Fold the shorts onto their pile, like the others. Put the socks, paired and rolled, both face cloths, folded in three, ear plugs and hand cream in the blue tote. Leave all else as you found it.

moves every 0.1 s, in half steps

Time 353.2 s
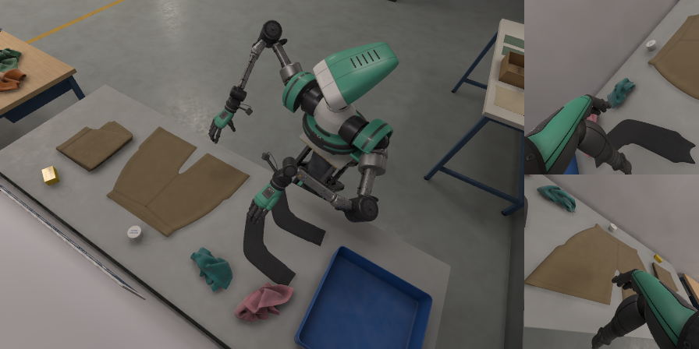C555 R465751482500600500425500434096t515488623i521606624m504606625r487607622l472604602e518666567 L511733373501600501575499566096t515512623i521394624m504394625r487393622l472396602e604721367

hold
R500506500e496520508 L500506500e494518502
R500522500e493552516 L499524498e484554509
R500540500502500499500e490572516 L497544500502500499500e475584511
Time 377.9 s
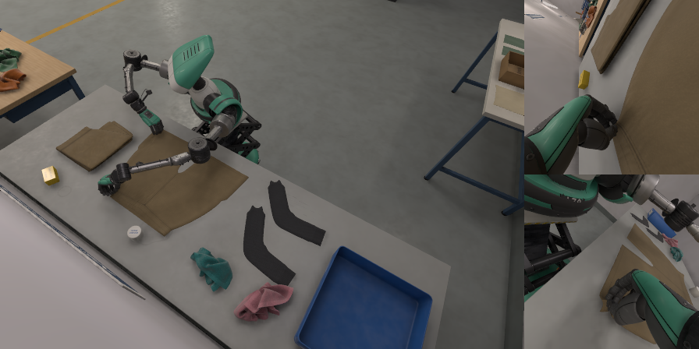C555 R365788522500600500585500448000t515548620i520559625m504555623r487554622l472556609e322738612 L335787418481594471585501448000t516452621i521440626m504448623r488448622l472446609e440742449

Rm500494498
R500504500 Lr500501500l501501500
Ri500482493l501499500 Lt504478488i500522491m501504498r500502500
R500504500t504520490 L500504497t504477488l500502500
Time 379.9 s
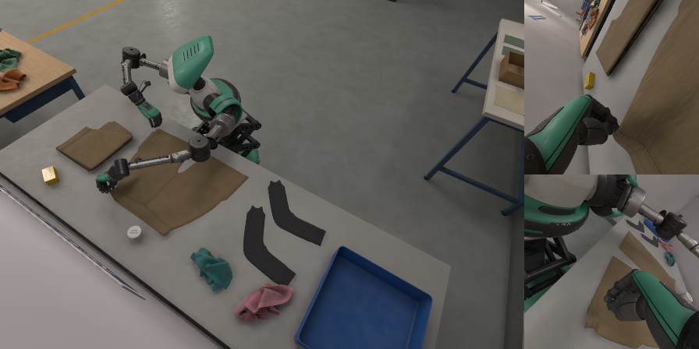C555 R368772519500600500585500448000t514550621i522555626m503551625r487551622l472553609e323731609 L337778416482594471585501448000t514437614i522455622m504451623r488452622l472450609e441738449

Ri500497499 Li498508496
Rt500496500 Li499509496
hold
Rt500496501 Li496506497
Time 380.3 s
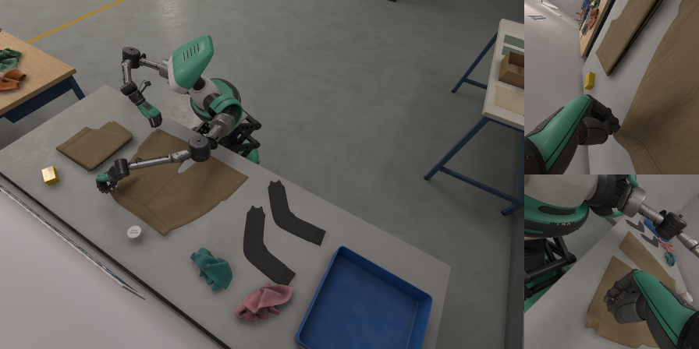C555 R368772519500600500585500448000t514548620i523554626m503550625r487551622l472553609e323731609 L337778416482594471585501448000t516437614i524457622m504451623r488452622l472450609e441738449

hold
Rm500501501
Ri500498500 Li498509496
Rt500496501
Rt500495501i500499500m500502500r500501500l500501500 Lt504498500i499506497m501503499r500499500l500499500
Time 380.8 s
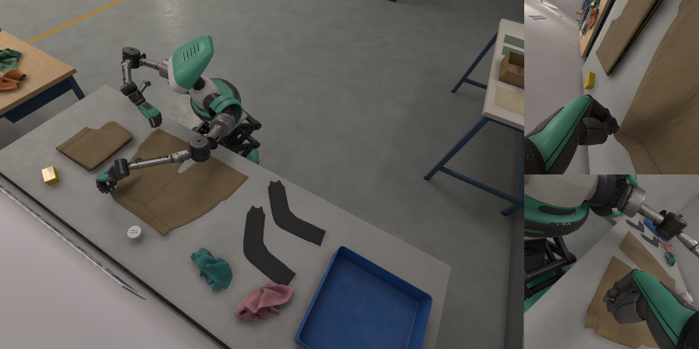C555 R368772519500600500585500448000t514548621i523554626m503550625r487551622l472553609e323731609 L337778416482594471585501448000t514436614i521455623m504450623r488452622l472450609e441738449

R498502501t499492502i500501500m499503501r500502500l500502500 Lt502510506i499500500m500500501r500497500l500496500
R498504501t499486502i500508500m499509501r500508500l499508500 L500500503t501526510i500489502m500492502r500489501l501493500
R498504501t499491502i500505501m500505501r500504500l500504500 L498500504t501524510i500492503m500496502r500495500l500494500
R500504500t500490501i499507500m501508500r500508500l500507500 L498502504t501527510i501486503m500491502r500493500l500493500
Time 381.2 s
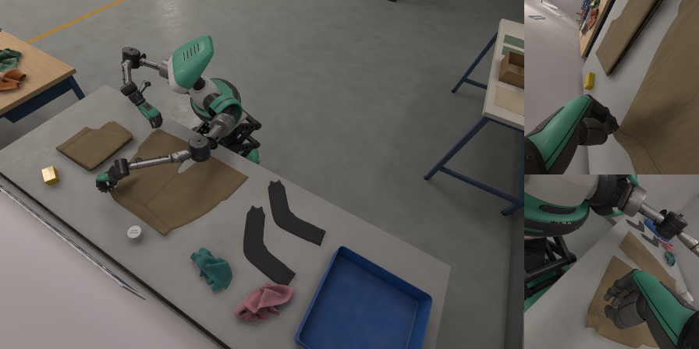C555 R368773519500600500585500448007t513536623i523559627m502557626r487557622l472559609e323732609 L337778417482594471585501448000t514438615i521452623m503449623r488444622l473444609e441738449

R500504500t501497501i499501500m501502500r500503500l501503500 L498502504i500486503m500495502r500498500l500496500
R498504501t501493501i499506499m501507500r500507500l500508500 L498502504t502528509i500481502m500491501r500495500l500494500
R497506500t501499500i499501499m500501499r500502500l500502500 Lt501526510i500480504m500492502r500498500l500497500
R497506500t501494500i499506499m500506499r500506500l500506500 L498500504t501529510i500484504m500490502r500497500l500497500
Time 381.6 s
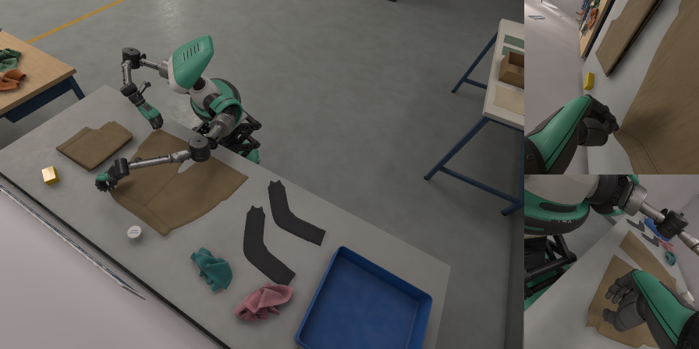C555 R368774519500600500585500448018t514530624i522563626m504563626r487563622l472565609e323732609 L336778418482594471585501448000t514438614i521451621m503448622r488440622l472438609e441738449

R498504501t501499500i500501500m500501500r500501500l500501500 Lt501527511i500487505m500493503r500499500
R498504501t500494500i500506500m500507500r500506500l500506500 L501502502t501530511i501484505m500490503r500496500l500496500
R498506501t500499501i500501500m501502500r500502500l500502500 Lt501531511i501484505m500490503r500497500l500498500
R497506500t500494501i500506500m501507500r500507500l500507500 L501500502502500499500t501530510r500497500l500497500
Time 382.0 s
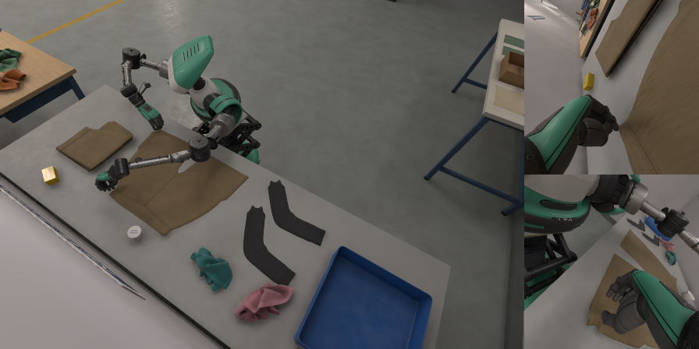C555 R367775520500600500585500448027t514526624i521568626m504568625r487568622l472570609e323733610 L336779418482594471585501448000t514439613i521452621m503448622r488437622l472434609e441738449

R498506501t501499501i500501500m500501500r500502500l500502500 L501500502504500499500t500532512i501486504m500493504r500499500l500499500
R498504501t501494500i500506500m500506500r500506500l500506500 L500500500504500499500t499533512i502482504m499489503r500499500
R500504500t500500499i500499500m500499500r500499500l500499500 L502502499504500499500t499531512i502485503m500490503r500501500l500501500
R499506498t500495500i500505500m500505500r500505500l500505500 L503502500506500498500t499534512i503480504r500499500l500499500
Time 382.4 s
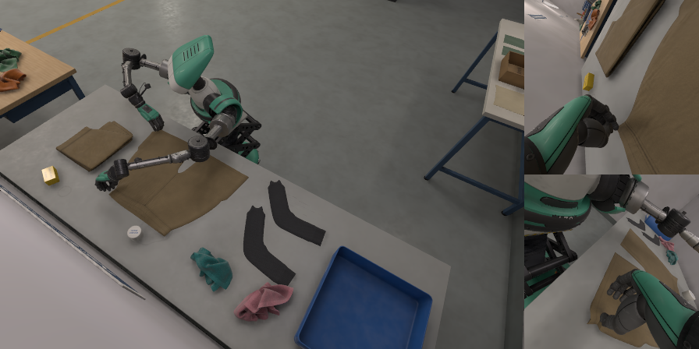C555 R367777520500600500585500448035t515522624i521572626m504572625r487572622l472574609e323733610 L336779418483595474585501448000t514441614i522450620m503445623r488436622l472434609e440739449

R498506501499500498500t500499500i500500499m500500499r501500500l501500500 L503500500506500498500t499528511i503484504m500495502r499500500l500501500
R498506501t500494500i500506500m500506500r500506500l501506500 L502498499506500498500t498534511i503482505m500490503r500498500l500498500
R498504501t500499500i500501500m500501500r500501500l500501500 L503500500506500498500t498528509m500492502r500499500l500499500
R500504500t500495500i500506500m500506500r500506500l500506500 L503500500505500496500t500514501i500494501m501494500r500497500l500497500
